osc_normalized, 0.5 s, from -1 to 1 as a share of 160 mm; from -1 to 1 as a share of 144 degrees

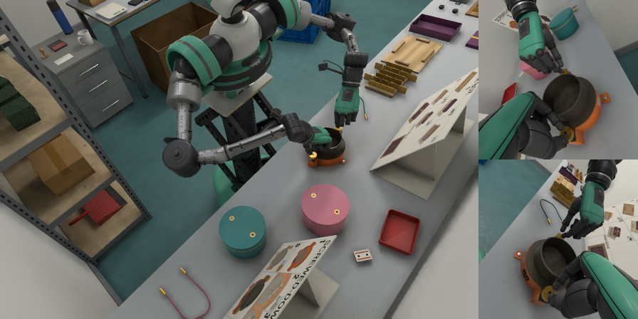R 421 -73 937, 0 -1 -100, 19 98 -1, 0, tips 15 37 125, 16 58 126, 6 43 74, -10 40 66, -21 39 60. L 419 88 934, 0 1 -100, -39 92 1, 0, tips 15 -36 124, 16 -57 125, 6 -43 75, -10 -40 66, -22 -39 60. Base. Camera 798 -669 1778, -51 38 -77, 72 68 -13

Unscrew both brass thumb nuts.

[0.000, 0.003, -0.034, -0.001, 0.001, -0.426, 1.00, 0.000, 0.000, 0.000, 0.000, 0.000, 0.000, 0.000, 0.000, 0.000, 0.000, 0.000, 0.000, 0.000, 0.000, 0.000, 0.003, -0.005, -0.033, 0.001, -0.002, -0.428, 0.99, 0.000, 0.000, 0.000, 0.000, 0.000, 0.000, 0.000, 0.000, 0.000, 0.000, 0.000, 0.000, 0.000, 0.000, 0.000, 0.000, 0.000, 0.000]
